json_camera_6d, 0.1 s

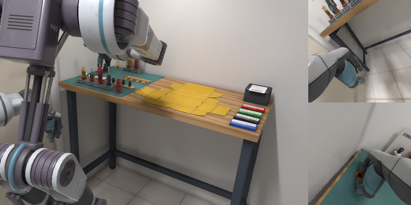R -340 -202 1779, -22 87 44, 38 -35 86, 11, tips 24 35 133, 26 79 135, 9 54 87. L -478 163 1278, -6 93 37, -19 35 -92, 20, tips 22 -38 153, 30 -78 154, 6 -78 154. Base. Camera 1333, 6 -93 -36
{"right": {"position": [-0.340, -0.202, 1.779], "rotation": [-0.900, -0.355, 0.254, 0.378, -0.345, 0.859], "gripper": 0.011, "thumb": [0.024, 0.035, 0.133], "index": [0.026, 0.079, 0.135], "middle": [0.009, 0.054, 0.087]}, "left": {"position": [-0.478, 0.163, 1.278], "rotation": [0.981, 0.123, -0.153, -0.187, 0.349, -0.918], "gripper": 0.020, "thumb": [0.022, -0.038, 0.153], "index": [0.030, -0.078, 0.154], "middle": [0.006, -0.078, 0.154]}, "base": [0.000, 0.000, 0.000]}

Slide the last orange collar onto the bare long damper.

{"right": {"position": [-0.340, -0.201, 1.779], "rotation": [-0.900, -0.355, 0.254, 0.378, -0.345, 0.859], "gripper": 0.008, "thumb": [0.024, 0.037, 0.132], "index": [0.027, 0.075, 0.134], "middle": [0.009, 0.054, 0.083]}, "left": {"position": [-0.478, 0.163, 1.278], "rotation": [0.981, 0.123, -0.153, -0.187, 0.349, -0.918], "gripper": 0.020, "thumb": [0.022, -0.038, 0.153], "index": [0.030, -0.078, 0.155], "middle": [0.006, -0.079, 0.154]}, "base": [0.000, 0.000, 0.000]}
